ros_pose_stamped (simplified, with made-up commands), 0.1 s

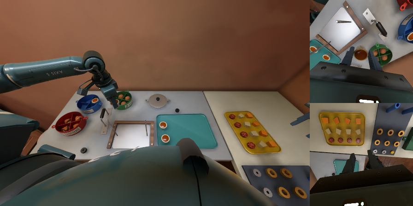R 406 -432 236, 0 0 -100, -84 -55 0, 37. L 375 310 181, 0 -1 -100, 58 81 0, 42. Base. Head 16 49. Camera 105 21 563, 64 18 -75, 27 -96 0
right_pose: {position: {x: 0.4056, y: -0.4317, z: 0.2362}, orientation: {x: -0.879, y: 0.477, z: -0.001, w: 0.002}}
right_gripper: {position: 0.0370}
left_pose: {position: {x: 0.3747, y: 0.3096, z: 0.1814}, orientation: {x: 0.305, y: 0.952, z: -0.002, w: 0.002}}
left_gripper: {position: 0.0420}
base: {forward: 0.0000, left: 0.0000, turn_left: 0.000}
head: {pan: 0.271, tilt: 0.851}

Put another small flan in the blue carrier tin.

right_pose: {position: {x: 0.4057, y: -0.4316, z: 0.2361}, orientation: {x: -0.879, y: 0.477, z: -0.001, w: 0.001}}
left_pose: {position: {x: 0.3784, y: 0.3635, z: 0.1664}, orientation: {x: 0.305, y: 0.952, z: 0.000, w: 0.002}}
left_gripper: {position: 0.0407}
base: {forward: 0.0000, left: 0.0001, turn_left: 0.000}
